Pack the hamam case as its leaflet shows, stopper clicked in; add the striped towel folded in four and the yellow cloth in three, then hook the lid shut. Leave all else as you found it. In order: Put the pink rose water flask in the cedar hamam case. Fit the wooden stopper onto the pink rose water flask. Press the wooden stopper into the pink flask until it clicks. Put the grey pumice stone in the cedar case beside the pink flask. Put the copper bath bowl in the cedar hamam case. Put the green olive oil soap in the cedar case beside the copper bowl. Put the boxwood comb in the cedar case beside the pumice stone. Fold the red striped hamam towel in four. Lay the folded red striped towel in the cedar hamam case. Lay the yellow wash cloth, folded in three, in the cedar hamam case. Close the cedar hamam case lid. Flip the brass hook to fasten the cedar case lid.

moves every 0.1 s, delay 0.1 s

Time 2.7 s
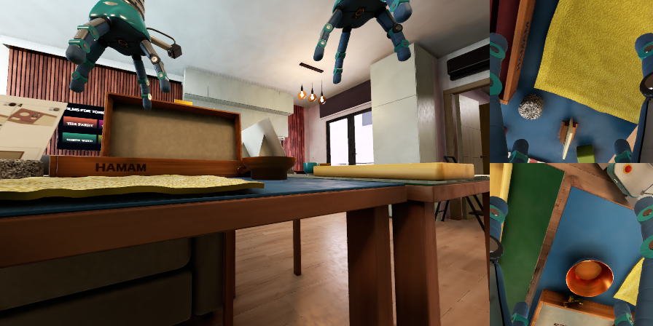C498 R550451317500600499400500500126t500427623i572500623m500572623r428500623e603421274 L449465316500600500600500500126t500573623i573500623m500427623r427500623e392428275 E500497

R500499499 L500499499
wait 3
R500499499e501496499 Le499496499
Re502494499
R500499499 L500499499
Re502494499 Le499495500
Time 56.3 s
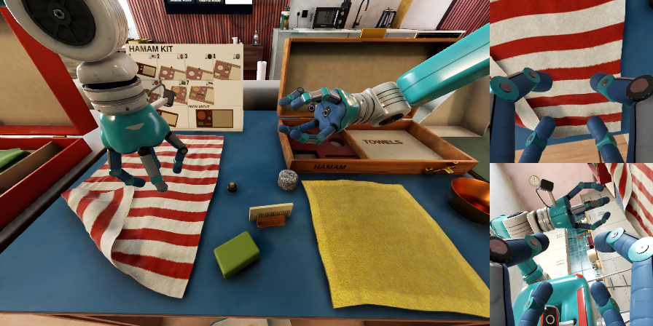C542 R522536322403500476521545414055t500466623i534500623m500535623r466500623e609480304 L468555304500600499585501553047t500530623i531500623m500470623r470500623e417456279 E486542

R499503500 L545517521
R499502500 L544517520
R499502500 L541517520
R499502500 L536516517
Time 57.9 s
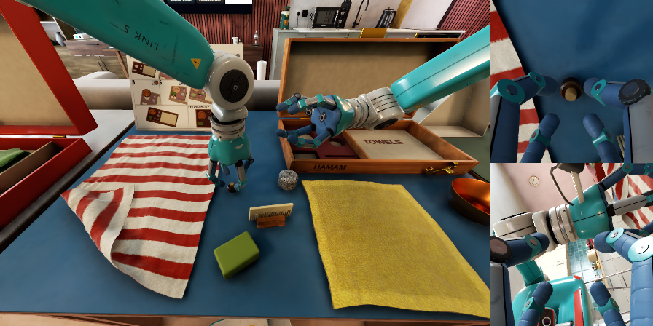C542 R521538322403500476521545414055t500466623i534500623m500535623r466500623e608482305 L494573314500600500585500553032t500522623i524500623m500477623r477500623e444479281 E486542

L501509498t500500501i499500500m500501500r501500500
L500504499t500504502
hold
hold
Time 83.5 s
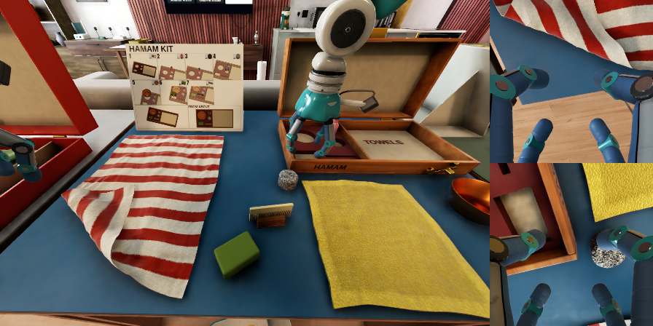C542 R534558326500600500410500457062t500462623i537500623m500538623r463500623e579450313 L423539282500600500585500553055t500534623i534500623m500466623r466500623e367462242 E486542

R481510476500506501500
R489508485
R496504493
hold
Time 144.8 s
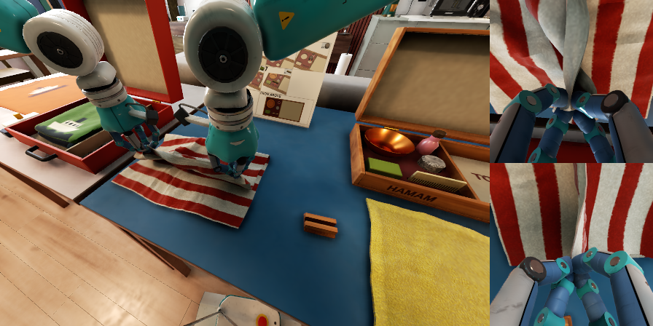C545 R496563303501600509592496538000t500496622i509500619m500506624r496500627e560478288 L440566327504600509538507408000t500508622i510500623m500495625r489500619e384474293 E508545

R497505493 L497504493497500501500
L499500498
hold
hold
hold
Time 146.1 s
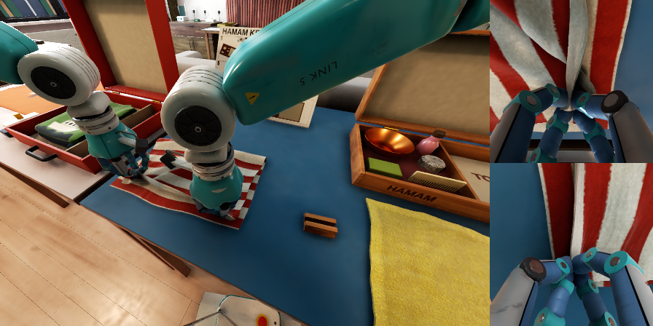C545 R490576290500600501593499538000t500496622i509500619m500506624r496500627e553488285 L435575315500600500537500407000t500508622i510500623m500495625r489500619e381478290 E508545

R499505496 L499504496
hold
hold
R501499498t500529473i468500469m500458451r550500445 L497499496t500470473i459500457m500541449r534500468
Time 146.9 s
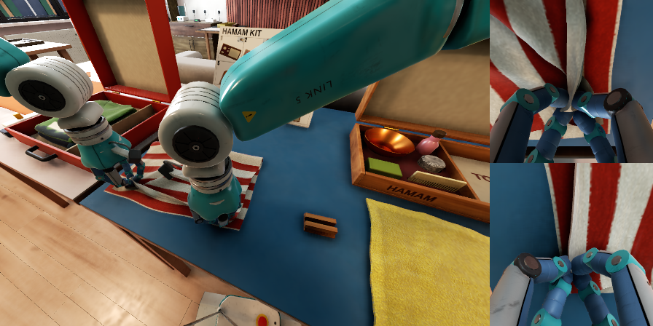C545 R490577287500600500593500538009t500488620i512500618m500510621r496500624e553489285 L432576311500600500538500407009t500514621i513500621m500492621r486500619e379479288 E508545

R501498496t500478502i525500505m500528501r465500495 L494498492t500523502i524500502m500470501r478500504
R500498496t500491501i511500502m500515501r475500499 L495498491t500508501i511500501m500486501r490500502
R501499496i503500500m500504500r492500499 L495498490t500500501i502500501m500496501r498500501e497496498
R501499496i499500500m500498501r500500501 L495498491t500497500m500501500
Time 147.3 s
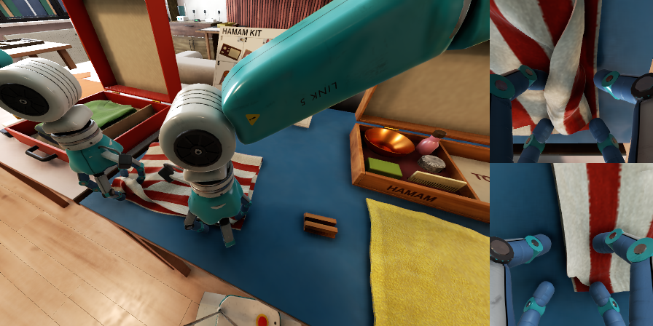C545 R490577286500600500593500538053t500468623i533500623m500534623r466500622e554489285 L430576307500600500538500407053t500533623i533500623m500466623r467500623e377477287 E508545

R501498496r502500501 L496497493m500502500
R501492498 L498493496i499500500
R502486502 L500486501
R502479505 L502478506
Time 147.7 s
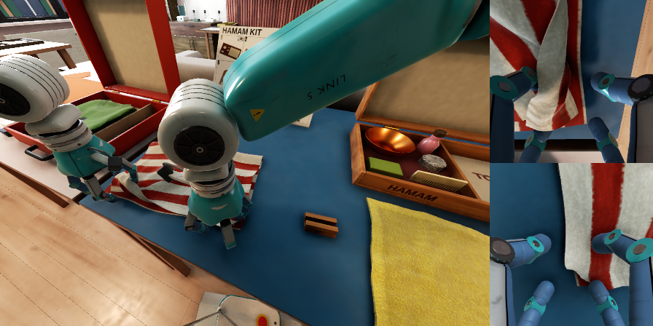C545 R491574286500600500593500538051t500468623i532500623m500532623r468500623e555487286 L429572306500600500538500407050t500531623i532500623m500468623r468500623e375474285 E508545

R503474507 L503474507
R502476506 L503476506
R502483504 L502483504
R501491501 L501491501
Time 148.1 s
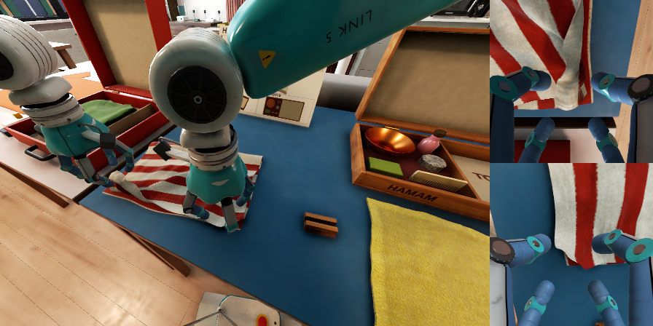C545 R492565288500600500593500538051t500468623i532500623m500532623r468500623e557481287 L430563309500600500538500407050t500531623i532500623m500468623r468500623e374469285 E508545

R500496500 L500496500
hold
hold
L502500505
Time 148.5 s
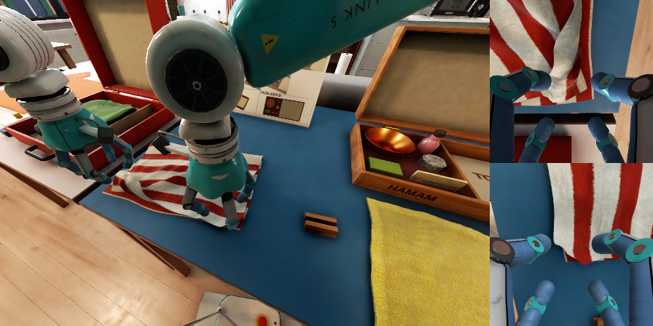C545 R492564288500600500593500538051t500468623i532500623m500532623r468500623e557480287 L430563309500600500537500407050t500531623i532500623m500468623r468500623e374469285 E508545

L504501513
L508502524
L510504532
L510509532
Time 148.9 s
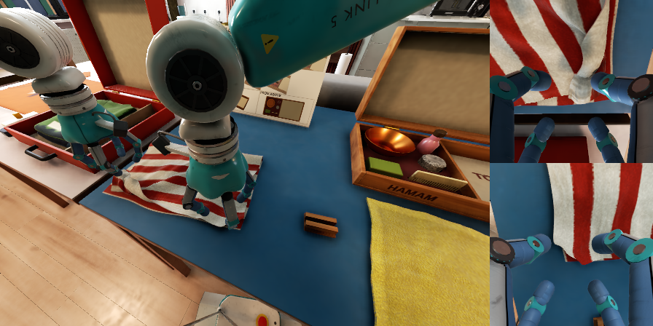C545 R492564288500600500593500538051t500468623i532500623m500532623r468500623e557480287 L433564319501600500538500407050t500531623i532500623m500468623r468500623e379471290 E508545

L508514526
L505518515
L501519504
L498516494
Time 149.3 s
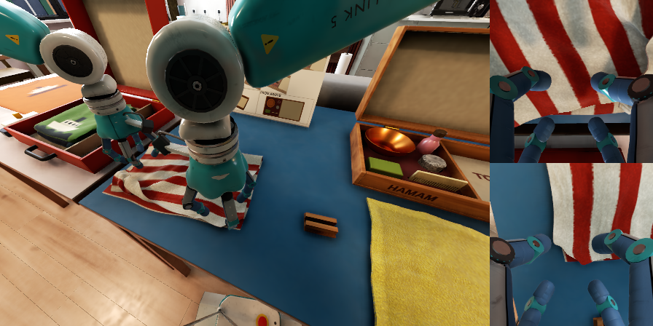C545 R492564288500600500593500538051t500468623i532500623m500532623r468500623e557480287 L435572326501600500538499407050t500531623i532500623m500468623r468500623e385477293 E508545

L496511487
L493505482
L492501478e490496493
L491499476e489495492
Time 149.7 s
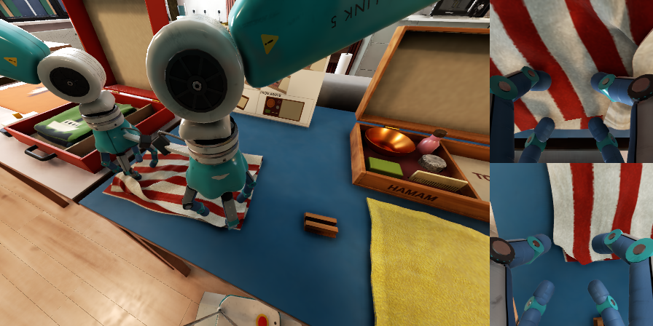C545 R492564288500600500593500538051t500468623i532500623m500532623r468500623e557480287 L432575319500600500538500407050t500531623i532500623m500468623r468500623e382478291 E508545

L491498477e488494491
L491498477e489496491
L492498477
L492499476
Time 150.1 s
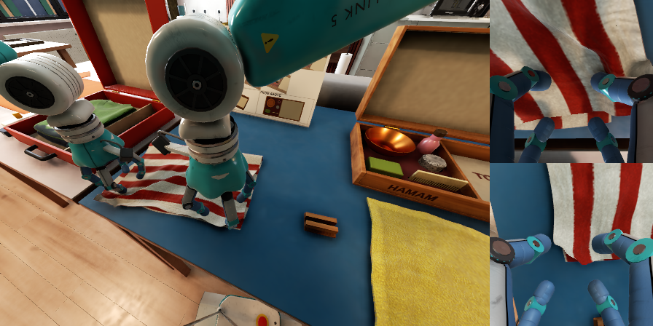C545 R492564288500600500593500538051t500468623i532500623m500532623r468500623e557480287 L429575309500600500538500407050t500531623i532500623m500468623r468500623e377476287 E508545

L491499477
L491499477
L491498477
L491498477
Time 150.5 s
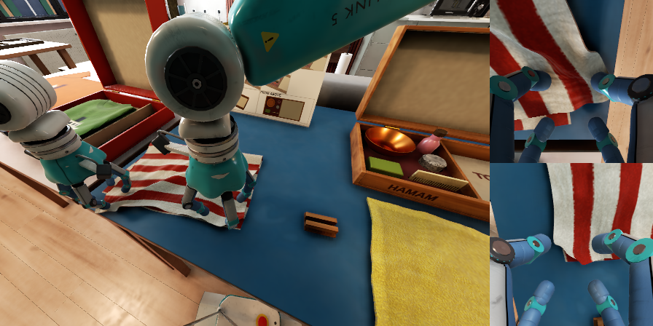C545 R492564288500600500593500538051t500468623i532500623m500532623r468500623e557480288 L425575300500600500538500407050t500531623i532500623m500468623r468500623e372475282 E508545

L493497477
L498489481
L502480485
L507473490
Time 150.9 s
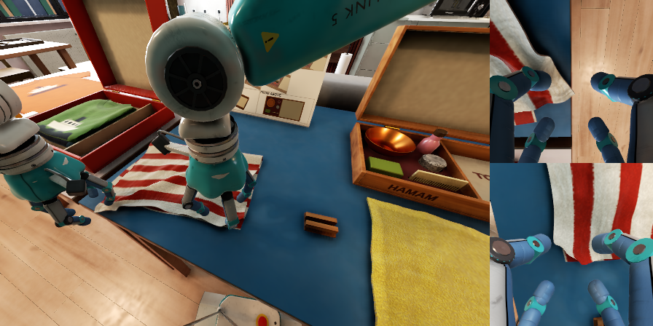C545 R492564288500600500593500538051t500468623i532500623m500532623r468500623e558480288 L423571292500600500537500407050t500531623i532500623m500468623r468500623e368472278 E508545

L510471493
L509476496
L506483497
L503491499
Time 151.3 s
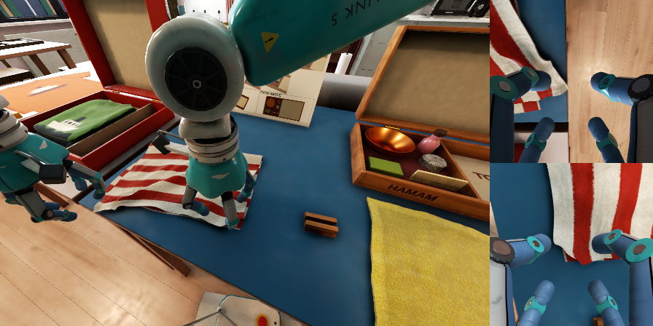C545 R492564288500600500593500538051t500468623i532500623m500532623r468500623e557480288 L427561289500600500537500407050t500531623i532500623m500468623r468500623e368468277 E508545

hold
hold
hold
R501495502500503500500 L504495501
R503492505500506500500 L510492504
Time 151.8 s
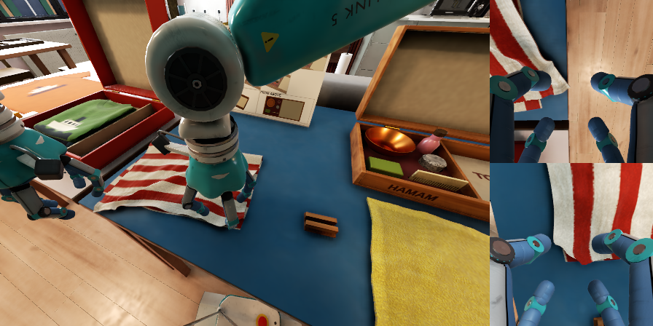C545 R492564288500600500593500537051t500468623i532500623m500532623r468500623e558480288 L427560290500600500538500407050t500531623i532500623m500468623r468500623e368467277 E508545

R506491510500512500500 L521492509500499500500
R509492515500519500500 L532493513e523504527
R512494521500525500500 L540495515
R513496523500528500500 L545498515500499500500
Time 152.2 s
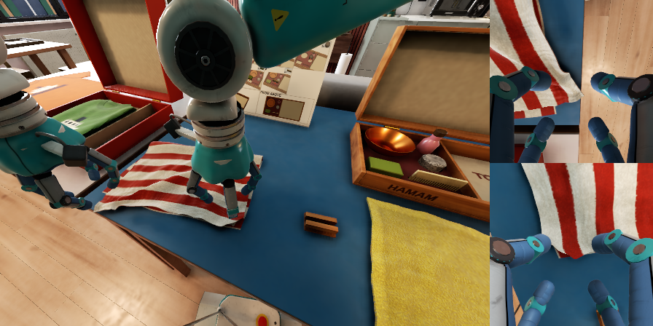C545 R495561294500600500599500516051t500468623i532500623m500532623r468500623e562478288 L438558294500600500538500408050t500531623i532500623m500468623r468500623e377470288 E508545

R513497523500529500500 L547500511
R513498524500529500500 L548501507500499500500
R513500523500529500500 L548502503
R513501524500529500500e506500500 L548503499501499500500
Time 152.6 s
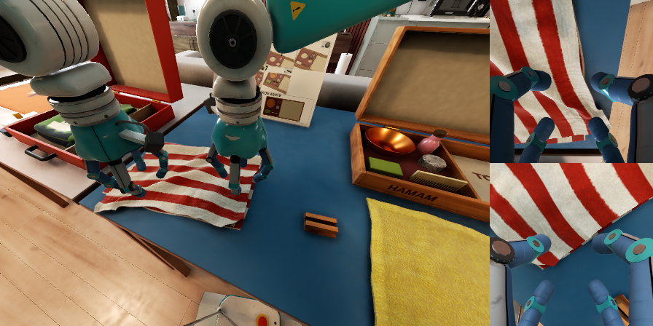C545 R501560304500600500596500472051t500468623i532500623m500532623r468500623e566479288 L459558299500600499540500408050t500531623i532500623m500468623r468500623e395477300 E508545

R513501523500529500500 L547503495501499500500
R513502523500529500500 L547504492500499500500e546513514
R513503523500529500500 L547505488500499499500
R513504523500528500500 L546506485
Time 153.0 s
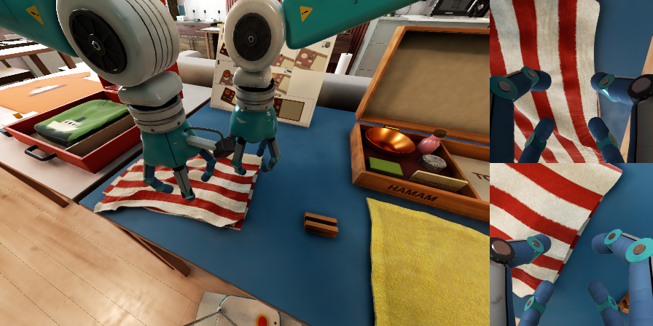C545 R507561315500600500575500433051t500468623i532500623m500532623r468500623e568480288 L480560296500600500541500409050t500531623i532500623m500468623r468500623e415483306 E508545

R511505520500525500500 L542507483501499500500
R509506516500520500500 L535508484
R506506511501514500500 L524507488500499500500
R503505506501508500500 L513505492
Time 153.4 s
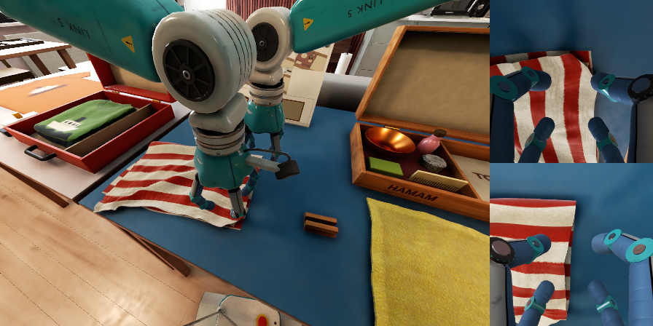C545 R511564323500600499547500412051t500468623i532500623m500532623r468500623e567483288 L496564290500600500542500409050t500531623i532500623m500468623r468500623e431489306 E508545

R501502502 L505502496
R500500500500501500500
R500499499
hold
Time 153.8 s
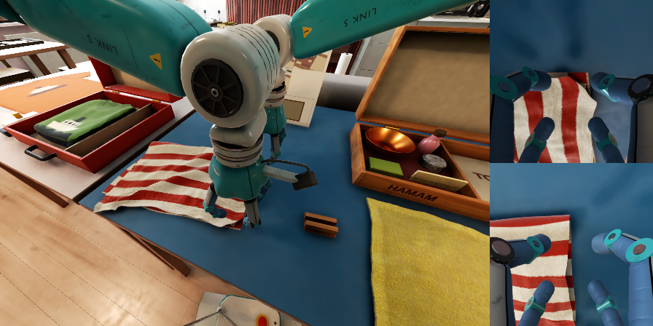C545 R512566325500600500542500409051t500468623i532500623m500532623r468500623e567484287 L499565288500600500543500410049t500531623i532500623m500468623r468500623e432490305 E508545

R500499499 L500500499
R497503499 L499504501
R494509498 L498510503
R492515498 L497515505
